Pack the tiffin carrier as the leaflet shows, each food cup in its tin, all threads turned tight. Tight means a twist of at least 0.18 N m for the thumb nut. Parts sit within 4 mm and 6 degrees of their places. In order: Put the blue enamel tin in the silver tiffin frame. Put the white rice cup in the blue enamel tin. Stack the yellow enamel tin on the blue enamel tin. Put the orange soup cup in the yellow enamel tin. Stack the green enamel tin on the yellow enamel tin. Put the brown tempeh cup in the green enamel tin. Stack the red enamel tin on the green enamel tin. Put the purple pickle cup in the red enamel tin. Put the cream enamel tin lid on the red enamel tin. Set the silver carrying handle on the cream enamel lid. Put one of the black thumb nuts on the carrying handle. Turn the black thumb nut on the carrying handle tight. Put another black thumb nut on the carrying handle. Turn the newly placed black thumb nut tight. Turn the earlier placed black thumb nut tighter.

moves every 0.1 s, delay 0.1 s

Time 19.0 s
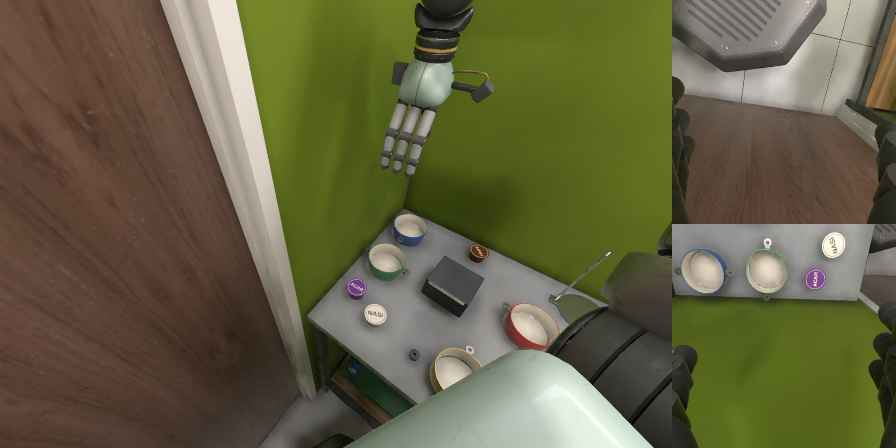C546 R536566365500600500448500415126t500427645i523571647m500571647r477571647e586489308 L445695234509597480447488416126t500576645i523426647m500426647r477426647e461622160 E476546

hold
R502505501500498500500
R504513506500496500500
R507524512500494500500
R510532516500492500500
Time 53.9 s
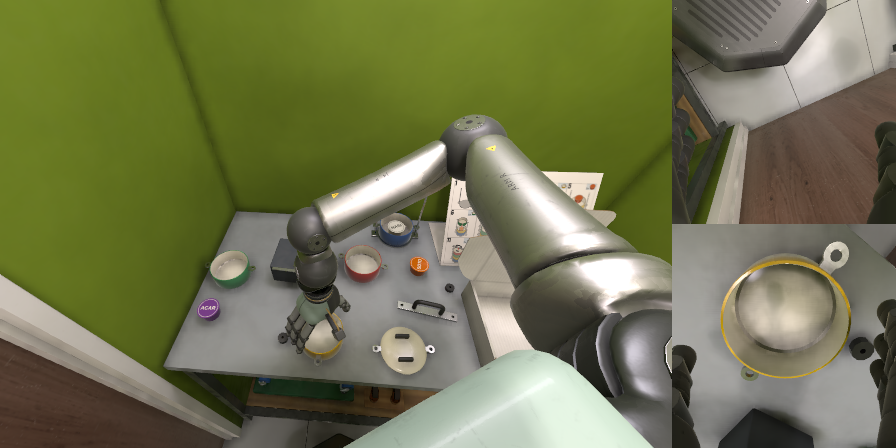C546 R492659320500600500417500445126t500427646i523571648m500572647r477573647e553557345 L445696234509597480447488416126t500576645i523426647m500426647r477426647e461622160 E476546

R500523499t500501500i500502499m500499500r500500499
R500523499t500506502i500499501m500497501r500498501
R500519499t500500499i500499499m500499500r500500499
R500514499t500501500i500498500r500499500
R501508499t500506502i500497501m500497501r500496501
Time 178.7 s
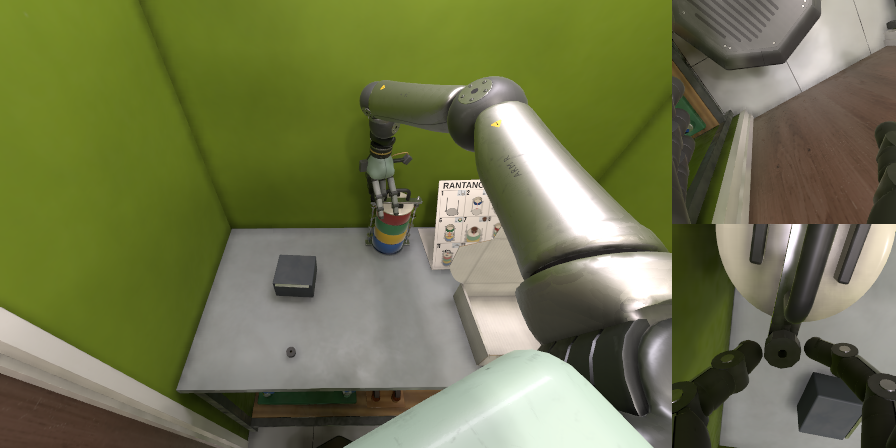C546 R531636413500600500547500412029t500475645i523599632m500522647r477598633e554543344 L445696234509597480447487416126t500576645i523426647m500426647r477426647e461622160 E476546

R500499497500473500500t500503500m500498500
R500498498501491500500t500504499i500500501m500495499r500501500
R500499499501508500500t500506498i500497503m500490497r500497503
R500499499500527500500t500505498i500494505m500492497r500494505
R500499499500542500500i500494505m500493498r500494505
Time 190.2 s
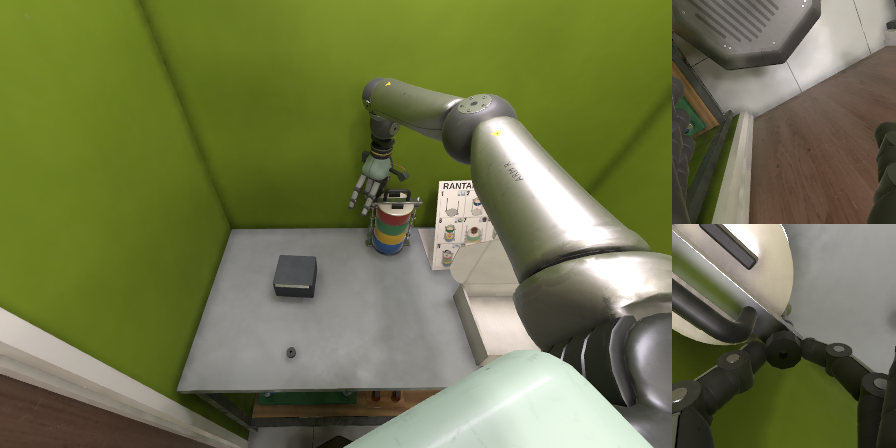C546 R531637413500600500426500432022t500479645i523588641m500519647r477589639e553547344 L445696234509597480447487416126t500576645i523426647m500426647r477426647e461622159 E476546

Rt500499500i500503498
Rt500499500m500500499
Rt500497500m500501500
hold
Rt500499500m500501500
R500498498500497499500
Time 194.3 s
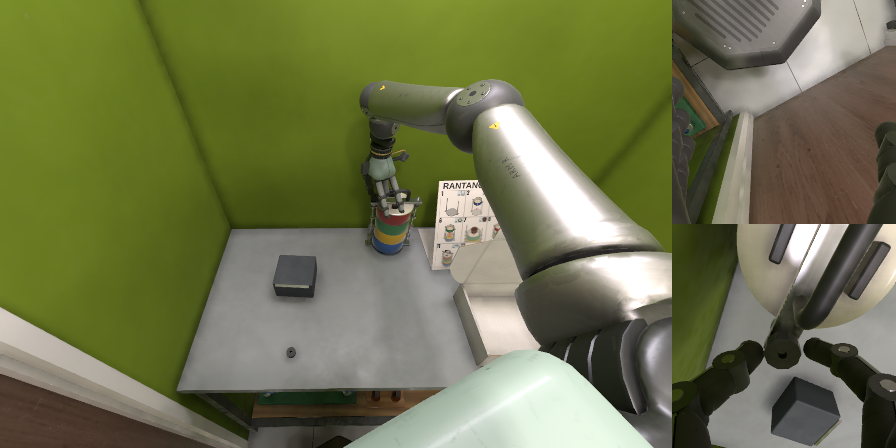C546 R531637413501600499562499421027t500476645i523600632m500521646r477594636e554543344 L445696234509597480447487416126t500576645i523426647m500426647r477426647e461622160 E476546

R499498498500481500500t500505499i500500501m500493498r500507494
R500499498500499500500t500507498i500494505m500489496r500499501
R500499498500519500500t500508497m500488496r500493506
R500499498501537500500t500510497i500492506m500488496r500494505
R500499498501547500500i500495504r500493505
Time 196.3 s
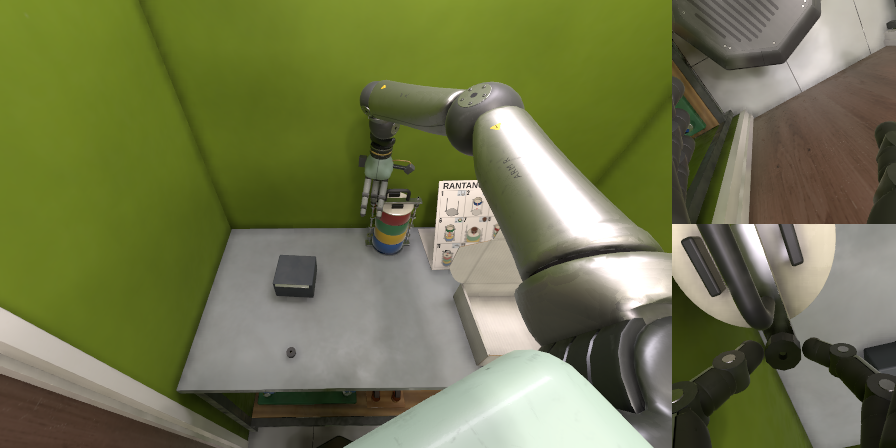C546 R531637413501600500494500400027t500476645i523590639m500521646r477591638e553543344 L445696234509597480447487416126t500576645i523426647m500426647r477426647e461622160 E476546

R499499498500450500500r500509493
R500499498499449500500i500507494e497502501
R500498499500455500500t500503500i500507494m500498500r500505496
R500499498500467500500t500505500m500496500e498502500
R500499498500482500500
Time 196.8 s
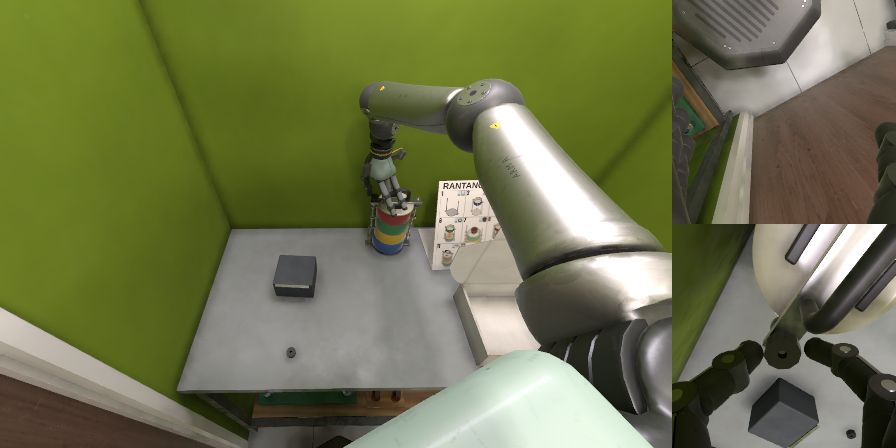C546 R531637413501600500570499429026t500478645i523599632m500521646r477601631e554543344 L445696234509597480447487416126t500576645i523426647m500426647r477426647e461622160 E476546

R500500498500499500500t500501500m500500501
R500499498500518500500t500503499i500501499m500496499r500499501
R500499498500537500500t500506498i500498501m500491497r500496504
R500499498500548500500t500509497i500495504m500487495r500494505
R500499498501551500500i500494505r500493506
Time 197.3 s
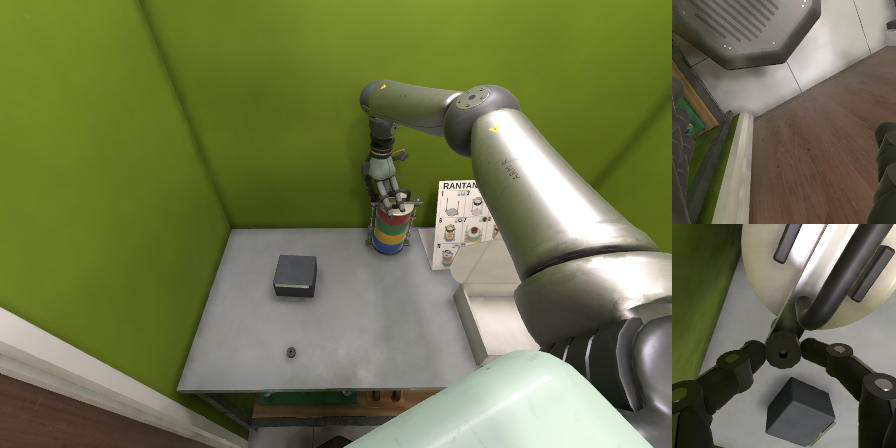C546 R531637413501600499535499406021t500479645i523596635m500518646r477599632e553546344 L445696234509597480447488416126t500576645i523426647m500426647r477426647e461622160 E476546

R500499498501550500500t500510497i500495504m500488496r500494505
R500499498500550500500i500496502r500494505e495502500
R500498498500550500500i500497502r500494504
R500498498500551500500t500509497i500498501r500495503e497502501
R500499498500545500500t500504499i500501500m500493498r500499500
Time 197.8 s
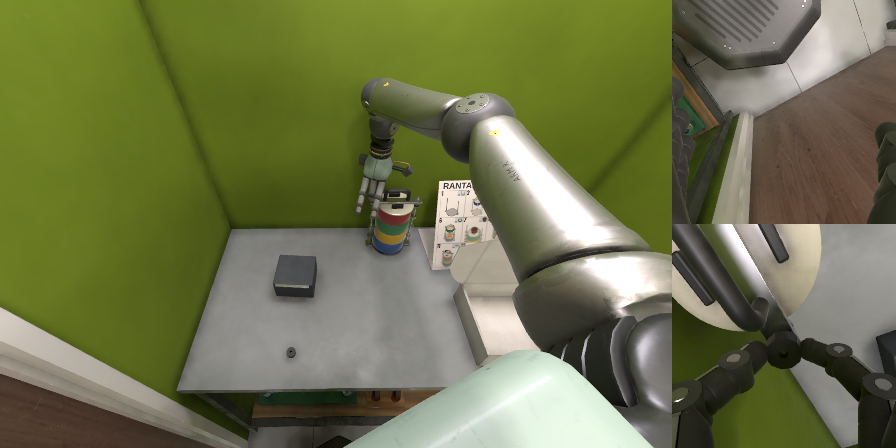C546 R531637413500600500444500417020t500480644i523590639m500518646r477590639e553548344 L445696234509597480447487416126t500576645i523426647m500426647r477426647e461622159 E476546

R500498497500534500500t500499500m500499500r500504498e498500500
R500499497500521500500m500500499
Rm500501500
R500499498t500499500
Rm500501500
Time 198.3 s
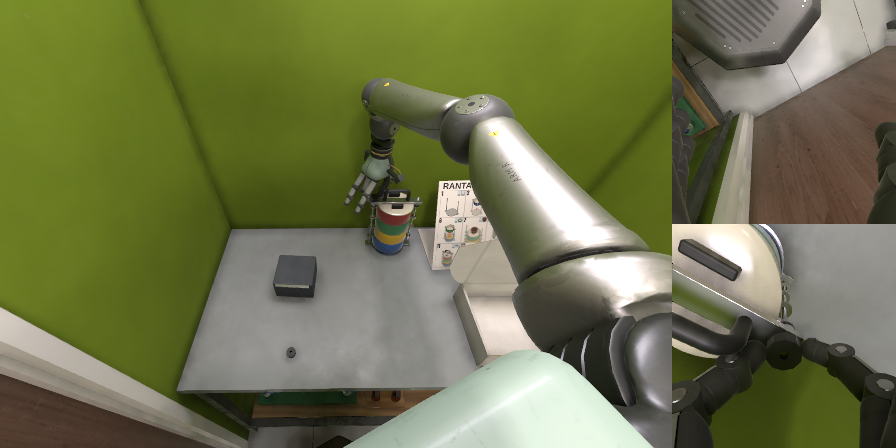C546 R531637413500600499419500441024t500478645i523590639m500520646r477593637e553548344 L445696234509597480447487416126t500576645i523426647m500426647r477426647e461622160 E476546

Rt500498500m500502500
hold
Ri500501499m500501500r500501500
R500499498t500499500i500506495m500501500r500505496
Rt500499500i500508494r500506495
Ri500510492m500501500r500504497
Ri500507494r500507494
hold
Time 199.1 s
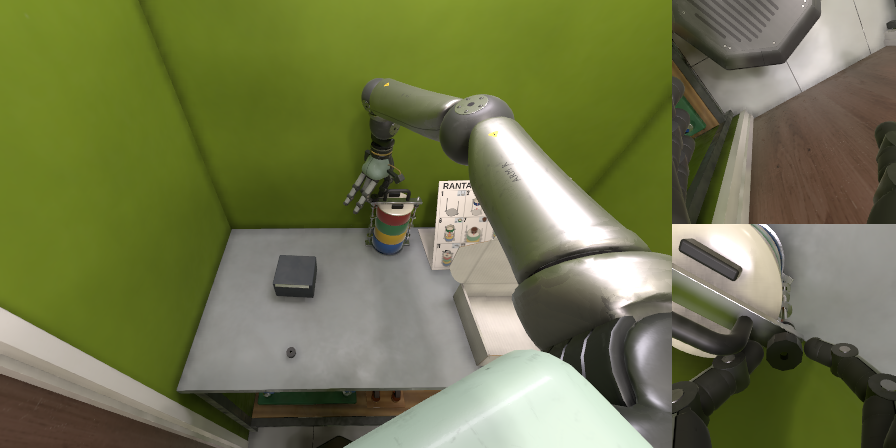C546 R531637413500600499420500441028t500476645i523599632m500522646r477597634e553548344 L445696234509597480447487416126t500576645i523426647m500426647r477426647e461622160 E476546

Ri500504496
R500499498501495500500i500503498
R500499498501487500500
R500498498500472500500i500504496
R500498498500458500500
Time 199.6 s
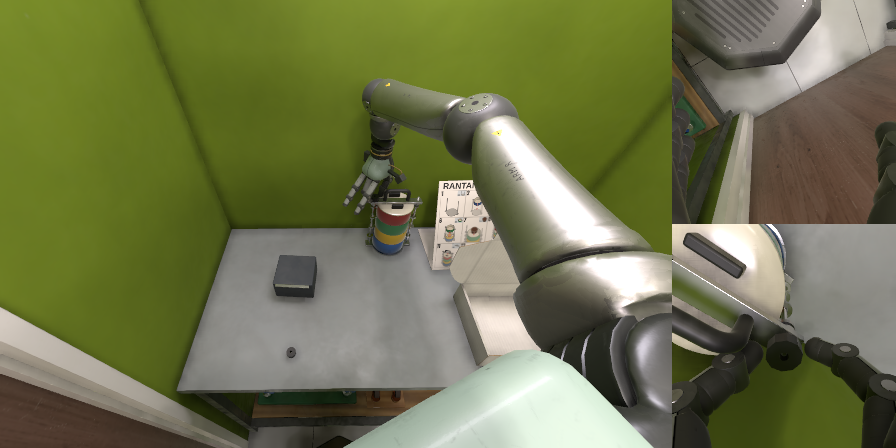C546 R531637413500600500429500430029t500476645i523600631m500522646r477602630e554547344 L445696234509597480447487416126t500576645i523426647m500426647r477426647e461622160 E476546

R499498498500451500500i500502498e498490499
R500499498500450500500
R500498499500449500500e497496500
R500499498500450500500
R499499498500449500500e497502500
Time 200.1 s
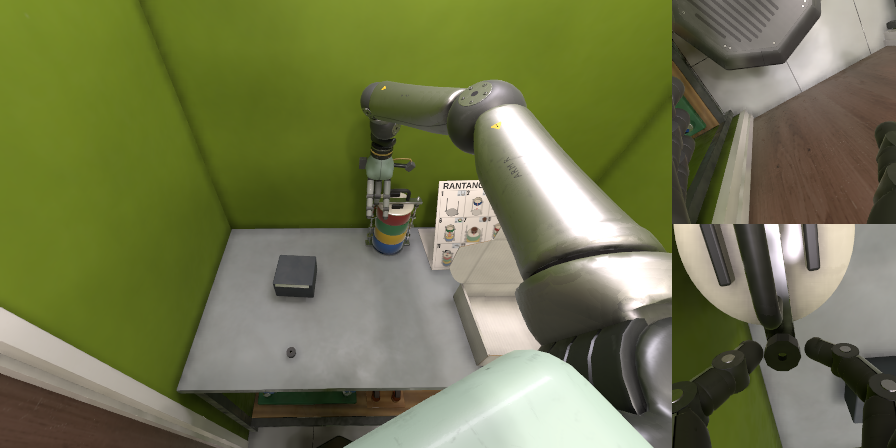C546 R531637413500600500512500401029t500476645i523603629m500522646r477602629e554543344 L445696234509597480447488416126t500576645i523426647m500426647r477426647e461622160 E476546

R499499498500451500500t500502500m500499500
R500499498500461500500t500505500m500496500e497503500
R500498499500473500500
R501499498500491500500m500496500
R500499498500508500500t500503499i500499501m500497499r500499500
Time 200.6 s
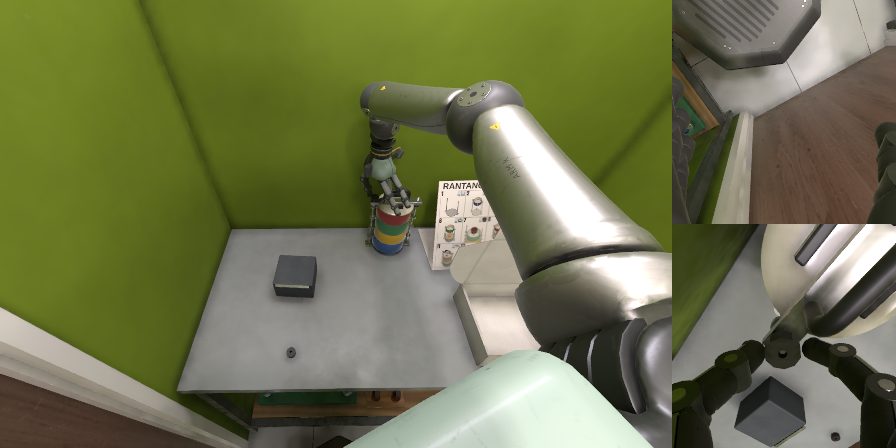C546 R531637413500600499573499432024t500478645i523603629m500519646r477602629e554543344 L445696234509597480447487416126t500576645i523426647m500426647r477426647e461622160 E476546

R500499498500528500500t500506497i500495504m500492497r500497503
R500499498501543500500t500509496i500494505m500488495r500494505
R500499498501550500500i500494505r500494505
R500499498500550500500t500509497i500494505m500488496r500493506
R500499498500550500500i500494505r500494504
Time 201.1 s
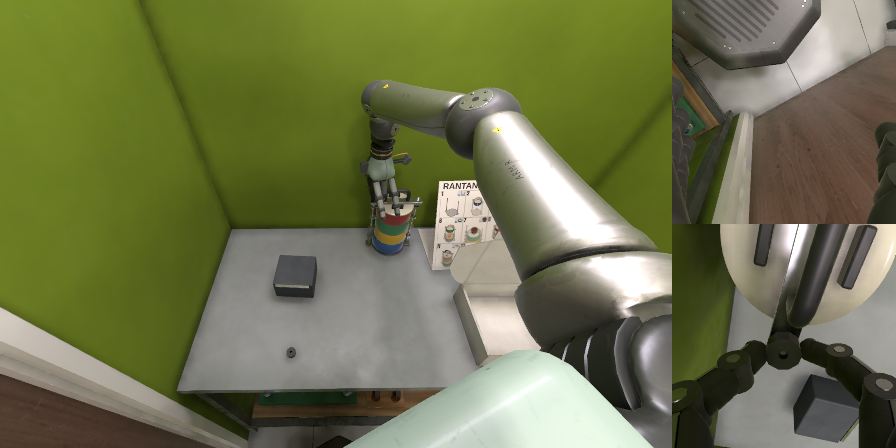C546 R531637413500600500516500401020t500480644i523597634m500518645r477594636e554547344 L445696234509597480447487416126t500576645i523426647m500426647r477426647e461622160 E476546

R500498498500551499500i500493505r500496503e495503501
R500499497500551500500i500493504e497499500 Le500502501
R500498497500549500500t500506498i500496503m500491497r500497502
R501499498500539500500t500502499i500502499m500497499r500499500e496499500
R501499498500527500500t500500499i500505497m500501500r500501499
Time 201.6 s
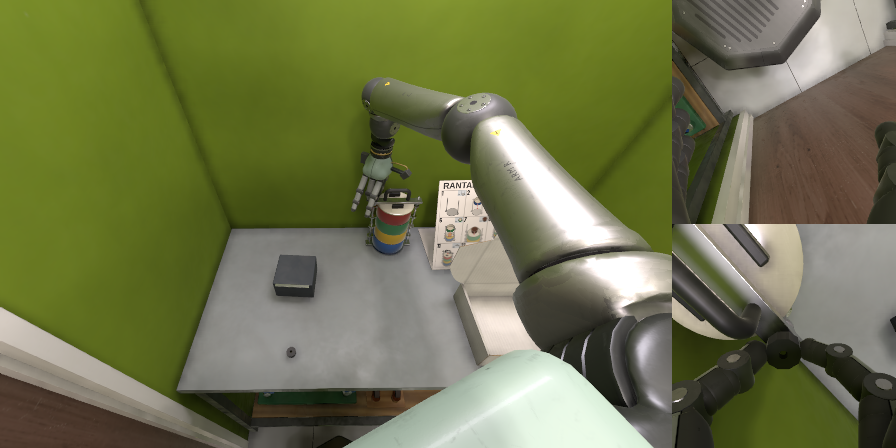C546 R531637413500600499431500427020t500480644i523589640m500518645r477589640e553548344 L445696234509597480447487416126t500576645i523426647m500426647r477426647e461622159 E476546

R500498497501510500500t500499500r500503498
R500499498501492500500t500499500m500501500
R500499499500472500500t500499500
R499499499500457500500t500499500m500501500
R499499498500451500500
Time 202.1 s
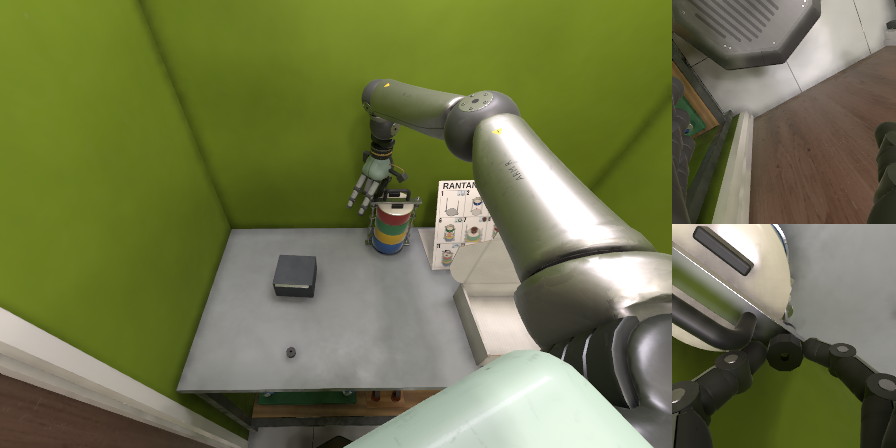C546 R531637413500600500441500420025t500478644i523593637m500521646r477591638e554546344 L445696234509597480447487416126t500576645i523426647m500426647r477426647e461622160 E476546

R500498498500450500500
R500498498500449500500
R500499498500449500500e497500500
R499499498500449500500
R500499498500451500500t500498501i500509492m500500501r500511491e498501500
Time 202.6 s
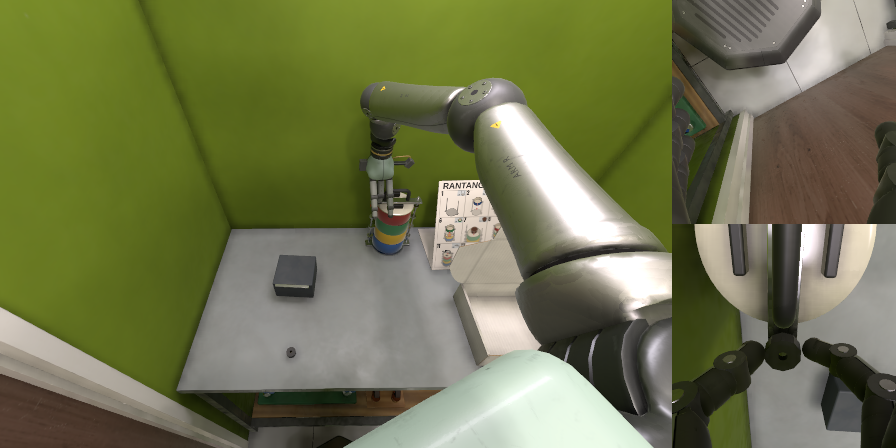C546 R531637413500600500531500405026t500477644i523593637m500521646r477591638e554543344 L445696234509597480447487416126t500576645i523426647m500426647r477426647e461622160 E476546

R499498498500461500500m500497501
R500499498500474500500t500502500i500507494m500497500r500509493e496505500
R500499498500491500500t500507498i500499501m500491497r500499500
R501500498500508500500t500511497i500494505m500486495r500494505
R500499498501528500500t500510497r500492507
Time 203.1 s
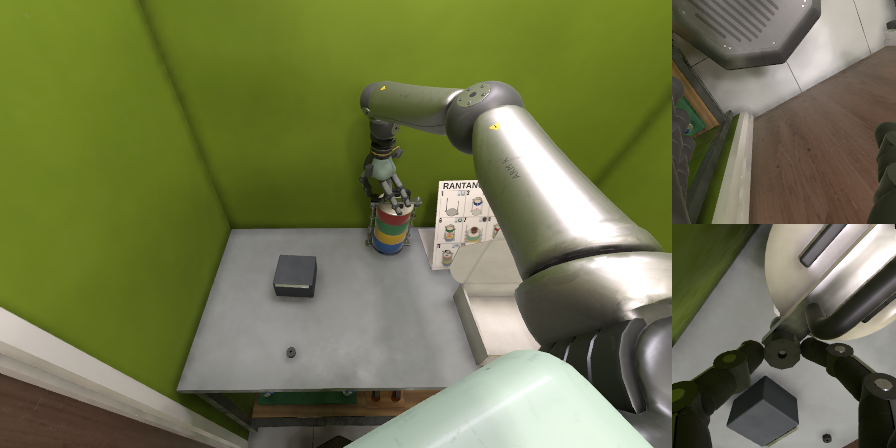C546 R531637413500600499571499430022t500478644i523600631m500518646r477599632e554544344 L445696234509597480447488416126t500576645i523426647m500426647r477426647e461622160 E476546

R500498498501543499500i500494505r500495504
R500498498500549500500t500509497i500493505r500496503
R500499498500551500500i500493504
R500499498500551500500i500493504r500497502e495506501
R500498498500550500500i500493504
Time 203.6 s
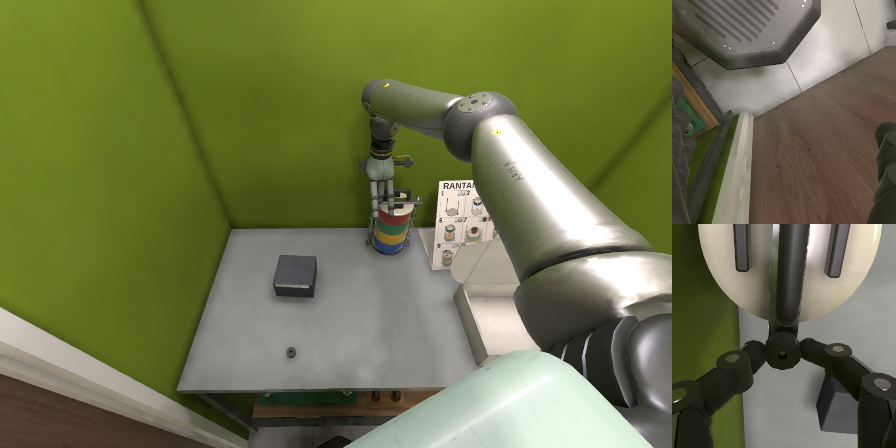C546 R531637413500600500497500400021t500479644i523589639m500517646r477591639e553548344 L445696234509597480447488416126t500576645i523426647m500426647r477426647e461622159 E476546

R501498498500551500500i500493504e497500500
R501499498500549500500t500507498i500496502m500490497
R501498498501539499500t500502499i500501499m500497499e498501500
R501498498501527499500t500499500i500505497m500500499
R501499498500509500500m500500499
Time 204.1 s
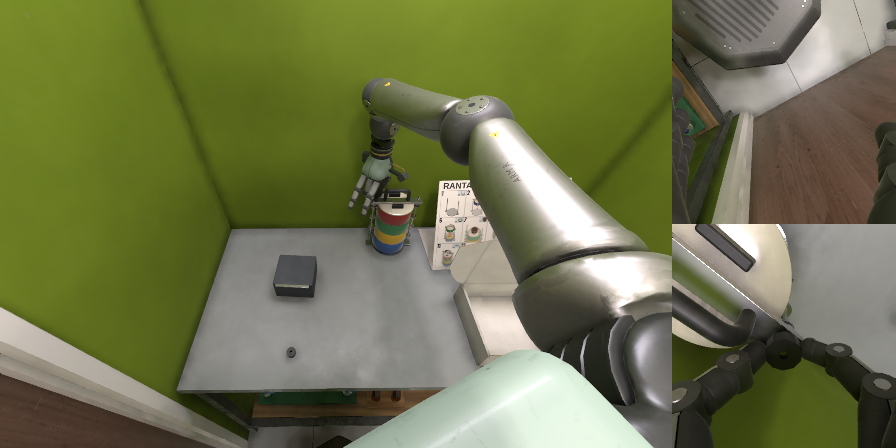C546 R531637413501600500424501435022t500479644i523584642m500519646r477589640e553548344 L445696234509597480447487416126t500576645i523426647m500426647r477426647e461622159 E476546

R500499498500492500500t500499500m500500499
R499499498500472500500t500498500e499493500
R499498498500457500500m500501500
R500498498500450500500t500498500m500501500
R500499498500449500500t500499500
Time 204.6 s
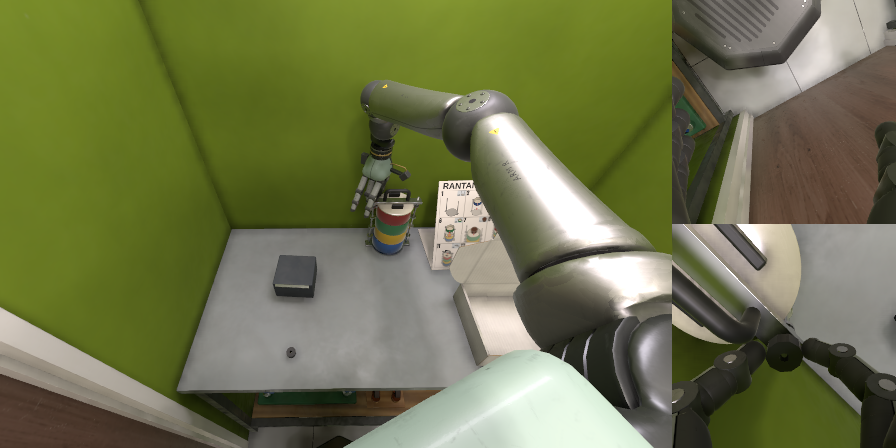C546 R531637413501600500457500410026t500477644i523588640m500520646r477589640e554545344 L445696234509597480447487416126t500576645i523426647m500426647r477426647e461622160 E476546

R500499498500449500500i500504498m500501500r500503498
R499499498500449500500i500509494m500502500r500508494e496499499
R499498499500450500500i500510493m500502501r500510492e496505500
R500499498499452500500t500501501i500511491m500500501r500511491
R500499498500460500500t500504501m500497501e499501500
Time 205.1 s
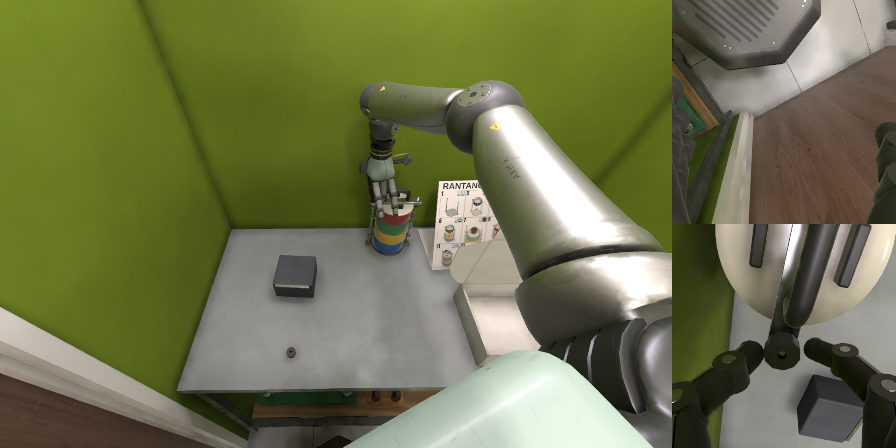C546 R531637413501600500548499412028t500476644i523596634m500522646r477597634e553543344 L445696234509597480447488416126t500576645i523426647m500426647r477426647e461622160 E476546

R499498498500473500500m500495500
R501499498500491500500t500502499i500502499m500497499r500501499
R500499498500508500500t500505498i500498502m500493498r500499501
R500499498500528500500t500508497i500494505m500489496r500495505
R500499498500543500500t500509497i500494505m500488496r500494505
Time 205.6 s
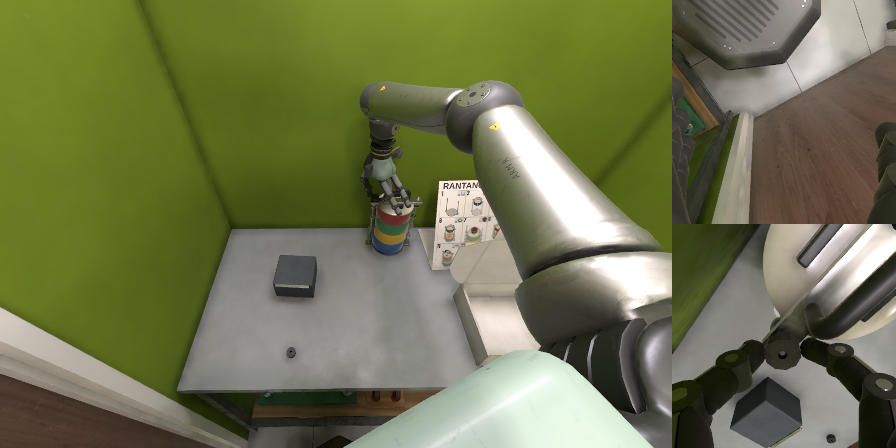C546 R531637413501600499565499424022t500479645i523601630m500518646r477602630e553544344 L445696234509597480447488416126t500576645i523426647m500426647r477426647e461622160 E476546

R500499498501549500500t500509497i500494505r500494505
R500499498501550500500t500510497i500494505m500488496r500494505
R500499498500551500500i500493505r500494505e495506501
R500498498500551500500t500509497i500493505r500493505
R500498498500551500500i500493504e497502501
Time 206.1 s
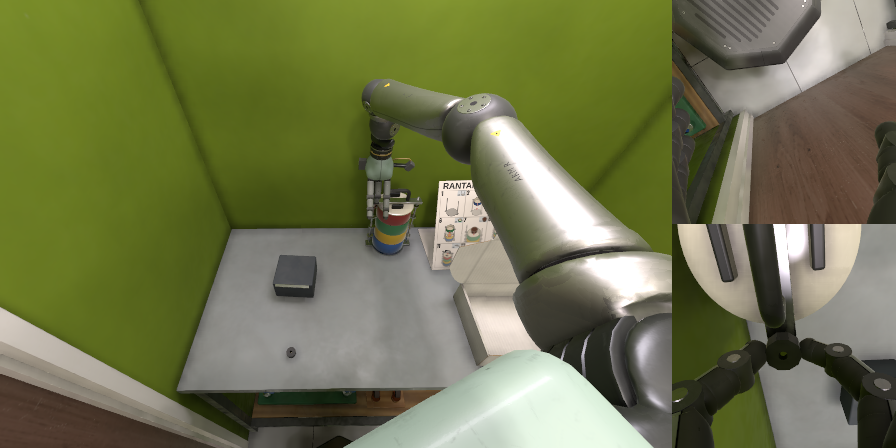C546 R531637413500600499478500402020t500480645i523592638m500518646r477593637e553548344 L445696234509597480447487416126t500576645i523426647m500426647r477426647e461622159 E476546

R501499498500549500500t500506498i500496503m500491497r500498501
R501499498500539500500t500502499i500501499m500497499r500502499e497500500
R500499498501527500500t500499500i500504497m500500499r500503498
R500498498501515499500m500501500r500503498
Rt500499500
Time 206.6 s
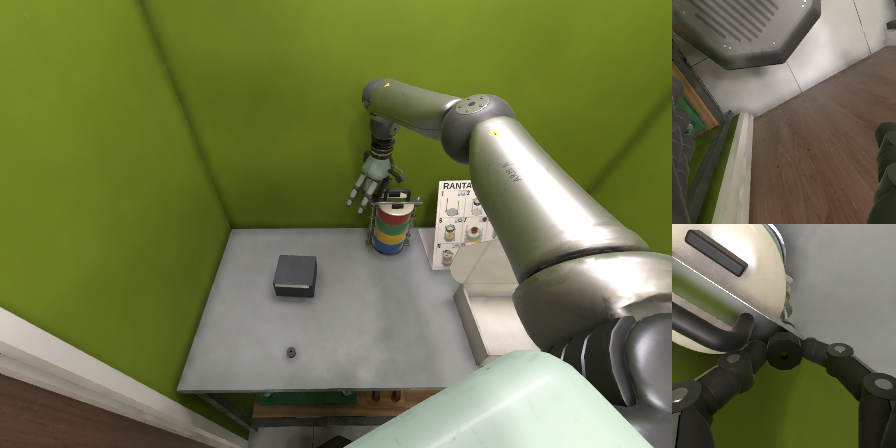C546 R531637413500600500420500440022t500479645i523590639m500519646r477592638e554548345 L445696234509597480447488416126t500576645i523426647m500426647r477426647e461622160 E476546

R500499498t500499500
Rt500497500m500501500
R500499498500499500500m500502500
R500499498499494501500t500498500
R499499498499487501500m500501500
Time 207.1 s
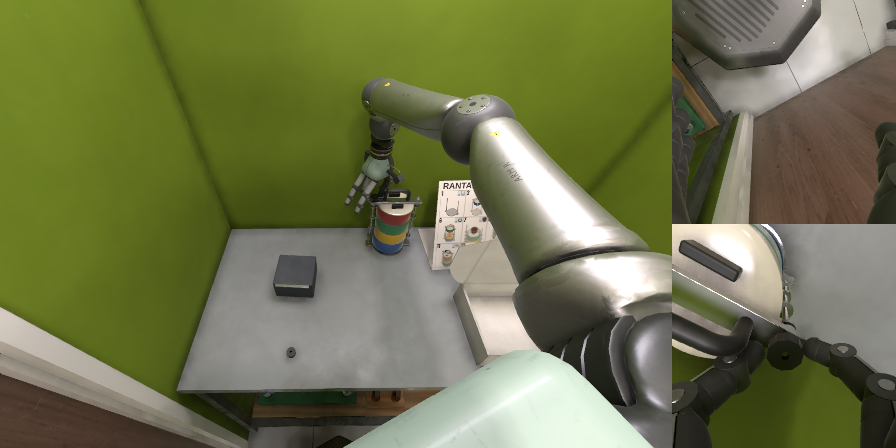C546 R531637413500600499421500439027t500477645i523591638m500521646r477592638e553548345 L445696234509597480447487416126t500576645i523426647m500426647r477426647e461622160 E476546

R499499498500472500500i500505496m500501500r500505496
R499498498500457500500t500499500i500508494r500507494e500489500
R500498498500450501500i500508494r500508493
R500498497500449501500i500506495r500506495
R500499498500450500500i500504497e499497501
